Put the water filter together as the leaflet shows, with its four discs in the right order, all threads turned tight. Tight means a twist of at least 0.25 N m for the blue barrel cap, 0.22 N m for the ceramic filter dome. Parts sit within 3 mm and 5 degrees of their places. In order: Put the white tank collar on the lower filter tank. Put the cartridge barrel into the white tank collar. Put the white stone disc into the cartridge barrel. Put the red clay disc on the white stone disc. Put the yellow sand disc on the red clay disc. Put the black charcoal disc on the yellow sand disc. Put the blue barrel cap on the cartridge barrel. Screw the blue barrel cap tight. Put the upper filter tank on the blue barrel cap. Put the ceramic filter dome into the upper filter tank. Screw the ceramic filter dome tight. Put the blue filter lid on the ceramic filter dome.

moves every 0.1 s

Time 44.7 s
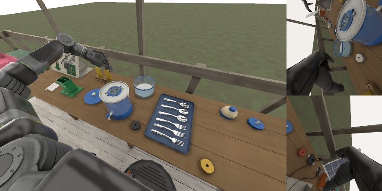C548 R691564279562576480531500595096t515488623i521606624m504606625r487607622l472604602e634550195 L435586393520582554406500534052t515500625i515408626m506457574r490460566l479461559e387552306 E524545

L526536515500504500500t500500499i500499500r500500501
L526540512500505500500t500496500i500505500m500500499r500500499l500500499
L524543505500505500500t500498500i500501499m500500501r500501500l500501500
L519544493501505500500t500494500i500502500m500500501r500500499
L514543483501504500500t500501500i500497500r500500501l500500501e498509498
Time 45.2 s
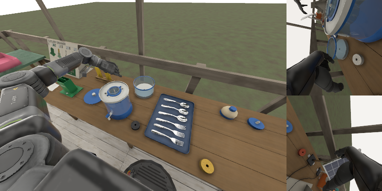C548 R691564279561576480531500595096t515488623i521606624m504606625r487607622l472604602e634550194 L448608397524582552409500542046t515495624i515411625m506457574r490460566l479461559e394558313 E524545

L509542474500504500500
L507538471500504500500
L506536477500504500500
L506531488
L507526499500502499500
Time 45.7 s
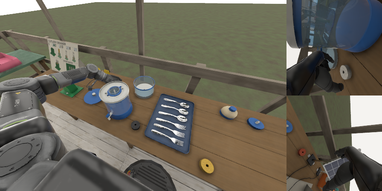C548 R691564279562576480531500595096t515488623i521606624m504606625r487607622l472604602e634550195 L452628387527582550412500548048t515496624i515410626m506457575r490460566l479461560e391562311 E524545

L506520505
L504511505
L501503502
hold
hold
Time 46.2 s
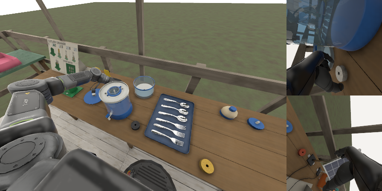C548 R691564279561576480531500595096t515488623i521606624m504606625r487607622l472604602e634550194 L454634388528582550413500548048t515496624i515410626m506457575r490460566l479461560e394565313 E524545

hold
L502506504
L505512508500499501500
L506515510
L504512508
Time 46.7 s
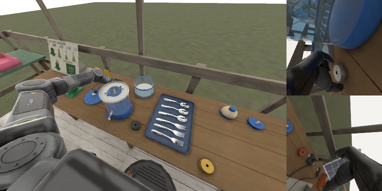C548 R691564279562576480531500595096t515488623i521606624m504606625r487607622l472604602e634550195 L456638391527582550412500548048t515496624i515410626m506457575r490460566l479461560e397567315 E524545

L502507504
hold
hold
hold
Lt500495500i500504500
Lt500489500i500510500
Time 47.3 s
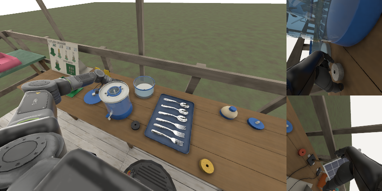C548 R691564279562576480531500595096t515488623i521606624m504606625r487607622l472604602e634550195 L456640392527582550412500548048t515496624i515410626m506457575r490460566l479461560e399569316 E524545

Lt500489500i500511500
Lt500490500i500511500
Lt500491500i500511500
Lt500499500i501503500m500500499r500500499l500500499
Lt500494499i501507499m500500497r500500498l500500498
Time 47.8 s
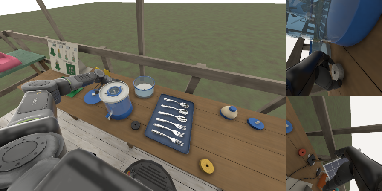C548 R691564279561576480531500595096t515488623i521606624m504606625r487607622l472604602e634550195 L456640392527582550412500548032t515486625i515421626m506457574r490460566l479461560e399568316 E524545

Lt501488498i502512498r500500497l501500497
L498492498t501486498i501513498m500500497r500500497
L497479494t501483498i501515498m500500497r500500497l501499497
L497463494m500500497r500500497
L499452496500498500500m500500497r500500497l500500498
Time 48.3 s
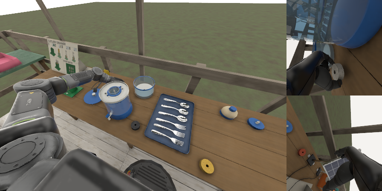C548 R691564279562576480531500595096t515488623i521606624m504606625r487607622l472604602e634550194 L455632390527582550412499548031t515485625i515422626m506456569r490460562l479460555e395565314 E524545

L502445501500497500500m500500497r500500497l500500498e490479494
L505444505500496500500e495480498
L507444507500496499500m500500497r500499497l500499498e498482500
L508443507500495499500
L507444500500495500500
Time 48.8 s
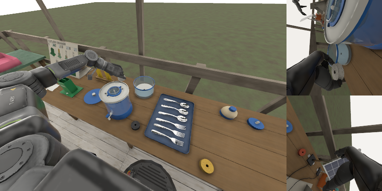C548 R691564279562576480531500595096t515488623i521606624m504606625r487607622l472604602e634550195 L457608393524582552409500542031t515485625i515422626m506456565r490460558l479460553e392556312 E524545

L506444492500494500500m500499498r499499499l500499498
L503451478500494500500
L500461463500493500500
L497474452500494500500r500498499
L496484446500495500500
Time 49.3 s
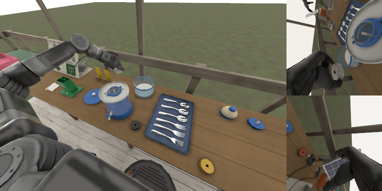C548 R691564279561576480531500595096t515488623i521606624m504606625r487607622l472604602e634550195 L459583380517582555405499531031t515485625i515422626m506455563r490458556l478458551e384551302 E524545

L495492444500495500500
L494497443499495499500
L494500446499496499500
L495505451499496500500e483506461
L497510464e490506471
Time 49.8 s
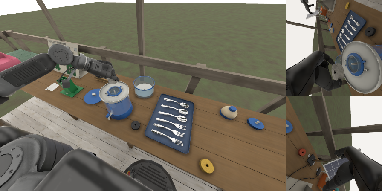C548 R691564279562576480531500595096t515488623i521606624m504606625r487607622l472604602e634550195 L456582353513582556403499523031t515485625i515422626m506455563r490457556l478458551e373553281 E524545

L499518481e494505482
L499518494
L500511499
hold
hold
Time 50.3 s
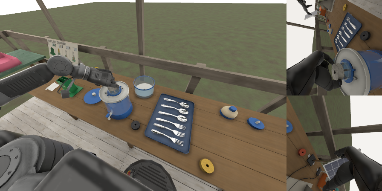C548 R691564279562576480531500595096t515488623i521606624m504606625r487607622l472604602e634550195 L456587348512582556403500522031t515485625i515422626m506455563r490457556l478458551e372554276 E524545

hold
L500503501
L500507502
L500509502
L500508501
L500507500
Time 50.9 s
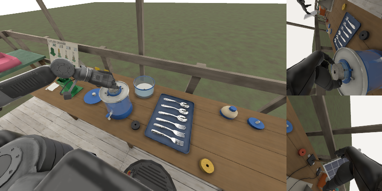C548 R691564279562576480531500595096t515488623i521606624m504606625r487607622l472604602e634550195 L456590348512582556403500522031t515485625i515422626m506455563r490457556l478458551e372554276 E524545

L500507500
hold
hold
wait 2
Ri499500500m500493500r500499500 L500500500
Ri497500500m500467494r500480501l501492504
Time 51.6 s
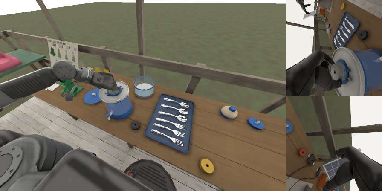C548 R691564279562576480531500595096t515488623i521606624m504605625r487606622l472604602e634550195 L456592348512582556403500522031t515485625i515422626m506455563r490457556l478458551e372554276 E524545

Ri495500500m501445473r501448487l503463506
Rm502450457r502438457l507439486
Ri497500500m502474461r502460447l506448460
Rm501492479l504475456
Rr501499488l500497475
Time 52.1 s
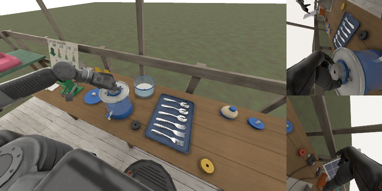C548 R691564279562576480531500595072t515488623i515605624m506544579r490540571l479538571e634550195 L456593348512582556403500522031t515485625i515422626m506455563r490457556l478458551e372554276 E524545

Rm500499495r500500498l501500492
R500501501t500502501i500493502m500500496r500500497l500500495 Lt501488498i501512498
R502512505t500508501i500488501l500500496 L500499501t500496500i500504500
R505525509500499500500t500512501i500487501 L500498501t500501500i500499500
R508539514t500513501i500496500 L500497501t500501500i500499500
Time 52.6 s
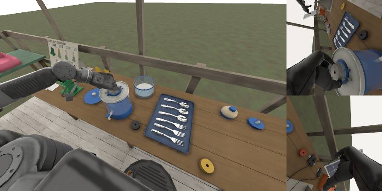C548 R692567280562576480530500595063t515492624i515595626m506543574r490540566l478539560e634551195 L456592348512582556403500522033t515486625i515421626m506455563r490457556l478458551e372554276 E524545

R510547516500499500500t500505501i500499500 L500495501t500501500i500498500
R510552518500499500500t500504501i500491501m500500499r500500499l501500499 L501484501t500502500i500498500
R510552518t500493498i500498500m500501500r501500500l501500500 L504472504t500505500i500495500m500501503r500501502l500501501
R510551518500498500500t500499499m500500501r501500500 L514465514500502500500t500507500i500493500m500500506r500503503l501502505
R510552518t500498498i500503499m500500501r500500501 L524467525501505500500t500505500i500495500m500501507r500501505l500501504
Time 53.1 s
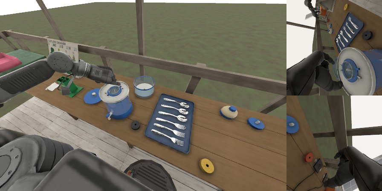C548 R697594289562576481529500596053t515498625i515589626m506544574r491540566l479539560e635556202 L458583350513582556403500523041t515491625i515415626m506456566r490458558l478460552e373553281 E524545

R510552518t500502499r499500500e501511521 L533471534501507500500m500500506r500501503l501502504
R510552518501499500500t500504500e500512522 L535475537501507499500m500500505r500500502l500501504
R510550518501498500500t500511501i500490501m500500499r500500499l500500499 L536476537501508499500r500500502l501501504
R510549516t500503500i500500501r500501500l500501500 L535476536502508499500m500500502r500500502l500499503e533489546
R511542512i500502500r500501500l500501500 L535476535502507499500r500500502l500500502e534485541
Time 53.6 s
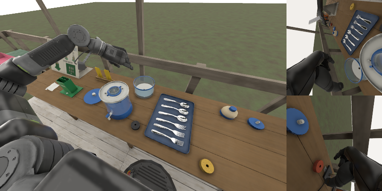C548 R702621298562577483526500596043t515507625i515585626m506544574r490540566l479539559e634564214 L476570368521581555407500536044t515494625i515413626m506456574r490459562l479461559e387549306 E524545

R512535506r500500501l500500501 L533477534502506499500r500500502e537487536
R513526501l500499500 L527481527502506500500r500500502e532491529
R513520497 L520487519501504500500r500500502e525493521
R508510497 L510491510501502499500
hold
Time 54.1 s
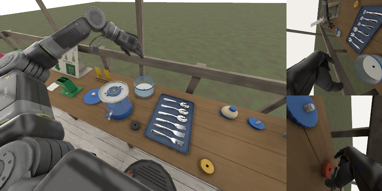C548 R708634298562577483526500596048t516504624i515590626m506544574r490540567l479539560e632570222 L488562380526580554410500544044t515494625i515413626m506456574r490459565l478461560e400544319 E524545

Rr500500499
hold
R499498500500499500500
hold
hold
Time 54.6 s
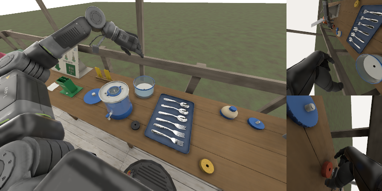C548 R708634299562577484525500597048t516504624i515590625m506544574r490540566l479539560e632570222 L489561381527580554410500544044t515494625i515413626m506456574r490459565l478461560e400544319 E524545

hold
hold
hold
R499498498 L498499499
hold
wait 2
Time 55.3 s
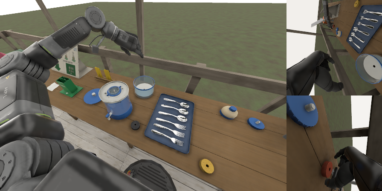C548 R708634298562577484525500597048t516504624i515590625m506544574r490540566l479539560e633569221 L488561380527580554410500544044t515494625i515413626m506456574r490459565l478461560e400544319 E524545

R505505498
R510511497
R511514497
R509511497
R505506498
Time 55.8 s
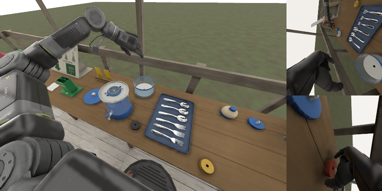C548 R712639297562577484525500597048t516504624i515590625m506544574r490540566l479539560e631572226 L488561380527580554410500544044t515494625i515413626m506456574r490459565l478461560e400544319 E524545

R502501498500501499500
hold
hold
hold
Rt500506500i500495500
Rt500512500i500489500
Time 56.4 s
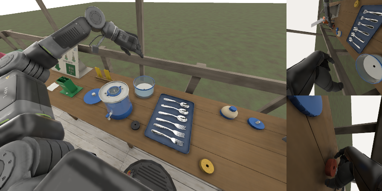C548 R713640297562576483526500597046t516505624i515589625m506544574r490540566l479539560e631573226 L488561380527580554410500544044t515494625i515413626m506456574r490459565l478461560e400544319 E524545

Rt500512500i500488500
Rt499511500i500489500
Rt499499500i500499500
Rt500504499i501494499m500500499r500500499l500501499
Rt501510499i501489499m500500497r500500497l501500497
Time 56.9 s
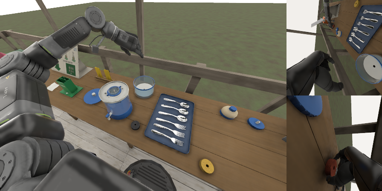C548 R713640297562576483526500597034t515513624i515579626m506544574r490540566l478539559e631573226 L488561380527580554410500544044t515494625i515413626m506456574r490459565l478461560e400544319 E524545

Rt501514498i501487498l501501497
R496491500m500500497r500500497
R492479501t501516498i501485498m500500497r500500497l501500498
R482469504500497500500m500500497l500500498
R469467506500493500500m500500497r500500497l500500498 L498498499
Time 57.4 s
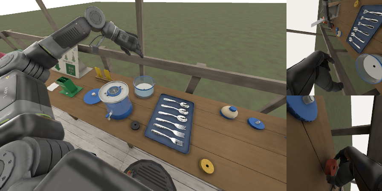C548 R710633298562576484525500597031t516515624i515578625m506544569r490540561l479539555e632569222 L488561380527580554410500544044t515494625i515413626m506456574r490459565l478461560e400544319 E524545

R457470509500489500500
R450475509500487500500m500500497r500501497l500501498
R447478510500486501500e502487475
R447480511500485501500m500500497l500501498e501487480
R447480511500485501500m500501498r499501498e501488485
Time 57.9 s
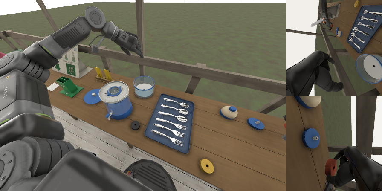C548 R686621304564576498503500600031t516515624i515578625m506544565r490541558l479541552e634563208 L488561381527580554410500544044t515494625i515413626m506456574r490459565l478461560e400544319 E524545

R446481510500485500500
R448481510500485500500
R448481511500484500500t500515498m500501499r500502499l500501499
R448480511500485501500
R449481510499486501500
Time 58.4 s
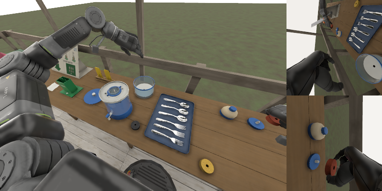C548 R660612310563576515477500597032t516515624i515578625m506545563r490543556l478542551e635559203 L488561381527580554410500544044t515494625i515413626m506456574r490459565l478461560e400544319 E524545

R455483509500487500500
R465487507500489500500
R478491504500493501500
R490495502
R497498500
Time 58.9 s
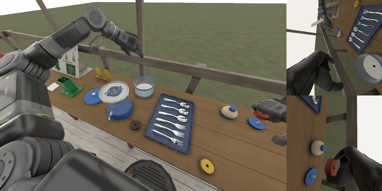C548 R645606313560577524462500593032t515515624i515578625m506546562r490543556l478542551e635559203 L488561381527580554410500544044t515494625i515413626m506456574r490459565l478461560e401544319 E524545

hold
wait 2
B500500501
B500503507
B499507519
B498512533
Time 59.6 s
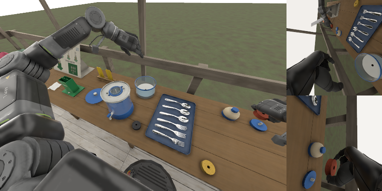C548 R644607313559577524462500593032t515515624i515578625m506546562r490543556l478542551e634559203 L488561381526580554410500544044t515494625i515413626m506456574r490459565l478461560e400544319 E524545

B497516545
R496497500500500499500 B496521557
B496524565
B495526572
B495527575
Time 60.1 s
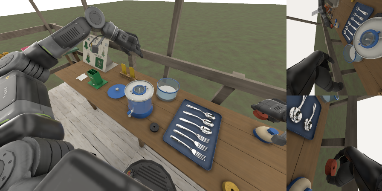C548 R644606313560577524462500593032t515515624i515578625m506546562r490543556l478542551e635559203 L488562381527580554410500544044t515494625i515413626m506456574r490459565l478461560e400544318 E524545

B494528577
B495527575
B495526572
B496523564
B496520555
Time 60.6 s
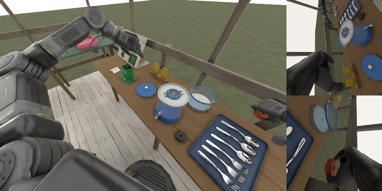C548 R645606313560577524462500593032t515515624i515578625m506546562r490543556l478542551e634559206 L488561380527580554410500544044t515494625i515413626m506456574r490459565l478461560e398544316 E524545

B497516544
B498511532
B499506518
hold
hold
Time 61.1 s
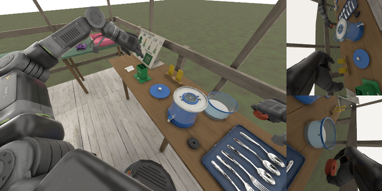C548 R645606313560576524462500593032t515515624i515578625m506546562r490543556l478542551e635559203 L489562381527580554410501544044t515494625i515413626m506456574r490459565l478461560e401544319 E524545

hold
hold
hold
R487494503500496500500
R474489506500492500500
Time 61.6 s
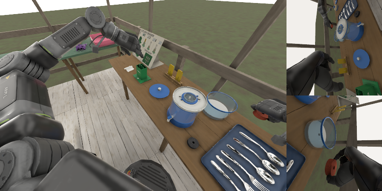C548 R644606313560577524462500593032t515515624i515578625m506546562r490543556l478542551e635559203 L488561381527580554410500544044t515494625i515413626m506456574r490459565l478461560e401544319 E524545

R462483510500487500500
R455481512500485500500
R451480514500484500500
R451480514500484500500
R451479514500483500500 L500499499
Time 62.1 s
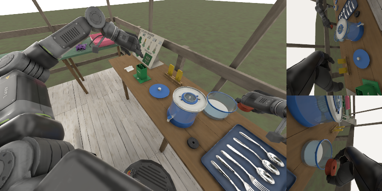C548 R623598320552577538441500581032t515515624i515578625m506546562r490543556l478542551e635558210 L488561381527580554410500544044t515494625i515413626m506456574r490459565l478461560e401544319 E524545

R451479513500483500500e500493522
R452480512500484500500
R451481512500483500500
R449483511500483500500
R449484510500483500500
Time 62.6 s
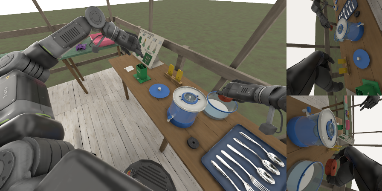C548 R596588328538576552419501558032t515515624i515578625m506546562r490543556l478542551e634555222 L488561381527580554410500544044t515494625i515413626m506456574r490459565l478461560e401544319 E524545

R448486508500483501500
R449488507501484501500e493495529
R448489506501484500500e492494530
R448490505500484500500
R454495504500485500500
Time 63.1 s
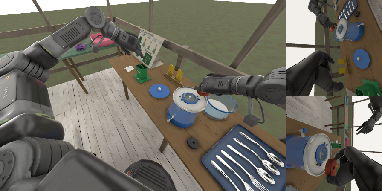C548 R571583332523576560406501535032t515515624i515578625m506546562r490543556l478542551e631553238 L488561381527580554410500544044t515494625i515413626m506456574r490459565l478461560e401544319 E524545

R463500503500487501500
R476510501500492501500
R489517500
R497514499
Rt499515498i502484497
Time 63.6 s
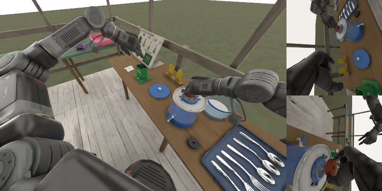C548 R557587333514577563402500521032t515515624i515578625m506546562r490543556l478542551e628556244 L488561380527580554410500544044t515494625i515413626m506456574r490459565l478461560e401544318 E524545

R500499498501499500500
hold
R501499499500500500500
R503499498
R507499497
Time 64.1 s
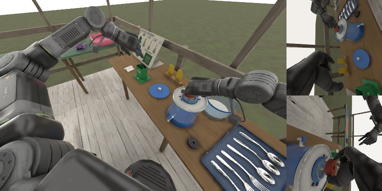C548 R557587333513577563402500521032t514514624i515578625m506546562r490543556l478542551e628556244 L488561380527580554410500544044t515494625i515413626m506456574r490459565l478461560e401544319 E524545

R509501496
R507504496
R504507497
R502508498
R501508499
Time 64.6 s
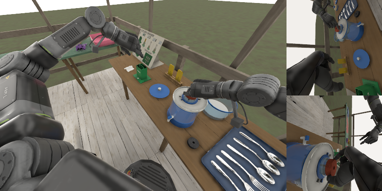C548 R560590332513577563402500521032t514514624i515578625m506546562r490543556l478542551e629558242 L488561380527580554410500544044t515494625i515413626m506456574r490459565l478461560e401544319 E524545

R500508499t501515498i501485498
R500506499
hold
hold
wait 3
R501499498
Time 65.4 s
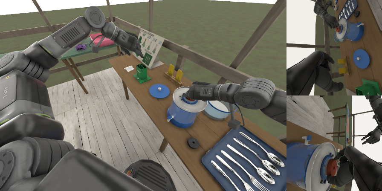C548 R560593332513577563402500521032t514515624i515578625m506546562r490543556l478542551e629559241 L488561380527580554410500544044t515494625i515413626m506456574r490459565l478461560e401544319 E524545

hold
Rt502515498
hold
hold
hold
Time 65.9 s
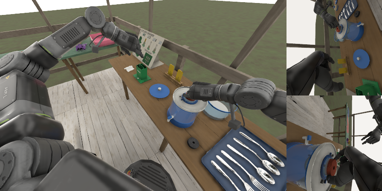C548 R560593332513577563402500521032t515514624i515578625m506546562r490543556l478542551e629559241 L488561380527580554410500544044t515494625i515413626m506456574r490459565l478461560e401544319 E524545

Re498514501
Re496528501
Re494535501
Re492533502
Re490533503
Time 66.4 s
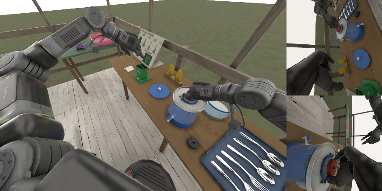C548 R560593332513577563402500521032t516514624i515578625m506546562r490543556l478542551e627571242 L488562381527580554410500544044t515494625i515413626m506456574r490459565l478461560e401544319 E524545

Re488533504
Re486533504
Re484533505
Re482533506
Re479534507
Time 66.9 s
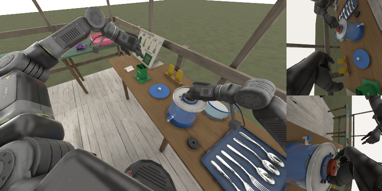C548 R560593332513577563402500520032t516514624i515578625m506546562r490543556l478542551e619588244 L488562381527580554410500544044t515494625i515413626m506456574r490459565l478461560e401544319 E524545

Rt500515498e476532507
Rt500507499i501493499e480524506
R501498499t500499500i500501500
R501497499
R501496499t500498500i500501500
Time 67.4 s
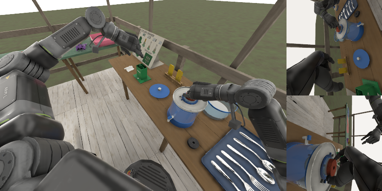C548 R560593332513577563402500521035t516513624i515580625m506546562r490543556l478542551e612597246 L488562381527580554410500544044t515494625i515413626m506456574r490459565l478461560e401544319 E524545

R501488498t500498500i500502500
R502476496t500497500i500503500
R512473487500502501500t500492500i500509500m500499505r500499502l500499501
R526484475499505501500t500492500i500509500m500498507r500498506l501498505
R538495465499507501500m500498507r500498504l500498504
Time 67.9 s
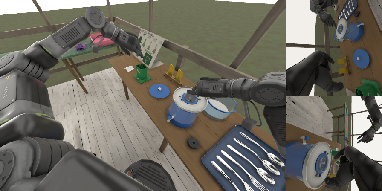C548 R563585329514577562403500522043t515507624i515586625m506545565r490542557l478541551e616593244 L488562380527580554410500544044t515494625i515413626m506456574r490459565l478461560e401544318 E524545

R542503460499507501500m500500506r500497504l501499506
R542506459499507501500m500500505r500498504e518500445
R541507461498507501500l501499504
R541507461498507501500l500500502
R540508460498507501500r500501502l500500501e508493438
